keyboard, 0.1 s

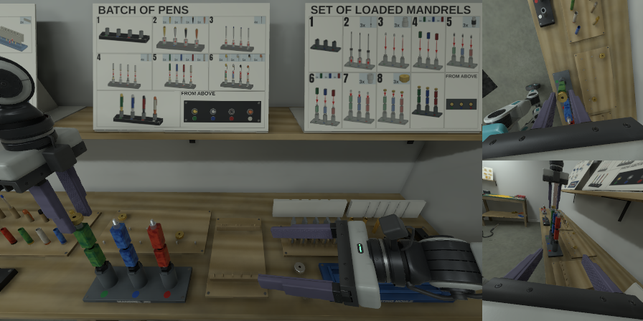R 61 367 259, -89 34 29, 31 0 95, 100. L -325 313 300, -1 100 0, 10 0 99, 33. Base. Head 4 31. Camera 1367, 0 52 86, 100 0 0

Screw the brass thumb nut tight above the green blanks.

L> q12
